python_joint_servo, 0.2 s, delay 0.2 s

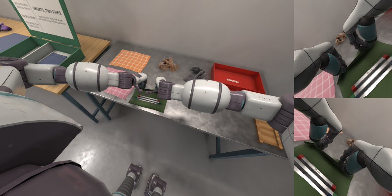R joints 89 22 -104 110 17 -69 86, 619 139 50, 17 3 -99, 92 37 17, 0, tips 21 53 151, 34 67 154, 6 65 152. L joints 66 67 -80 123 14 -53 72, 603 262 48, 17 2 -99, -98 14 -16, 0, tips 17 -51 153, 29 -61 154, 5 -64 155. Torso joints 513. Base. Head 24 57. Camera 156 29 671, 49 22 -84, 41 -91 0
right.servo_j([1.547, 0.385, -1.811, 1.917, 0.295, -1.204, 1.493])
right.gripper.move(0.000)
right.move_thumb(0.021, 0.053, 0.151)
right.move_index(0.034, 0.067, 0.154)
right.move_middle(0.006, 0.065, 0.152)
left.servo_j([1.147, 1.173, -1.391, 2.152, 0.239, -0.930, 1.250])
left.gripper.move(0.000)
left.move_thumb(0.017, -0.051, 0.153)
left.move_index(0.029, -0.061, 0.154)
left.move_middle(0.005, -0.064, 0.155)
torso.move(0.513)
base.move(0.000, 0.000, 0.000)
head.move(0.421, 1.001)

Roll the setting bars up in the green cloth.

right.servo_j([1.543, 0.374, -1.825, 1.868, 0.282, -1.165, 1.497])
right.move_thumb(0.025, 0.077, 0.139)
right.move_index(0.029, 0.048, 0.145)
right.move_middle(0.006, 0.061, 0.149)
left.servo_j([1.162, 1.154, -1.418, 2.104, 0.224, -0.900, 1.259])
left.move_thumb(0.025, -0.084, 0.138)
left.move_index(0.028, -0.039, 0.144)
left.move_middle(0.007, -0.052, 0.149)
torso.move(0.512)
head.move(0.420, 1.001)
